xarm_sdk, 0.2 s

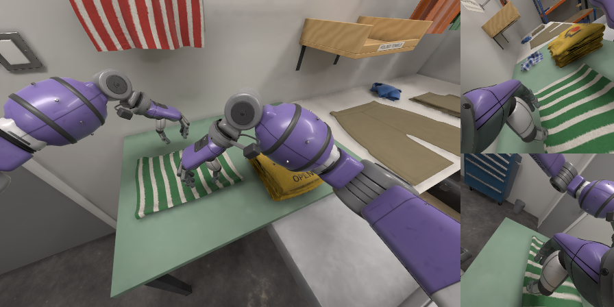R 427 75 907, 0 -1 -100, -14 99 0, 43, tips 15 18 124, 21 76 125, 4 76 125, -13 77 122. L 612 193 905, 0 0 -100, -55 83 0, 44, tips 15 -18 124, 21 -76 125, 4 -76 125, -12 -77 122. Base. Head 0 45. Camera 190 3 1248, 71 0 -71, 0 -100 0
right.set_servo_cartesian([426.6, 74.8, 906.8, -179.7, -0.1, -171.8])
right.set_gripper_position(384)
right.move_thumb(14.9, 17.5, 124.3)
right.move_index(20.8, 75.8, 125.1)
right.move_middle(4.2, 75.9, 125.1)
right.move_ring(-12.8, 76.8, 121.7)
left.set_servo_cartesian([611.6, 192.6, 904.6, -179.9, -0.3, -146.6])
left.set_gripper_position(387)
left.move_thumb(15.1, -17.6, 124.2)
left.move_index(20.6, -76.5, 125.4)
left.move_middle(3.8, -76.2, 125.2)
left.move_ring(-12.5, -77.1, 121.9)
base.move(0.0, 0.0, 0.0)
head.move(-0.1, 44.9)

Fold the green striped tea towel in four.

right.set_servo_cartesian([424.1, 72.7, 908.1, -179.8, 0.1, -171.8])
right.move_thumb(15.0, 17.8, 124.3)
right.move_index(20.8, 75.3, 125.0)
right.move_middle(4.3, 75.5, 125.0)
right.move_ring(-12.8, 76.4, 121.7)
left.set_servo_cartesian([609.0, 190.5, 906.6, -180.0, -0.1, -146.6])
left.set_gripper_position(389)
left.move_thumb(15.1, -17.3, 124.2)
left.move_index(20.6, -76.6, 125.4)
left.move_middle(3.8, -76.6, 125.2)
left.move_ring(-12.5, -77.2, 121.9)
base.move(12.3, 6.9, 0.3)
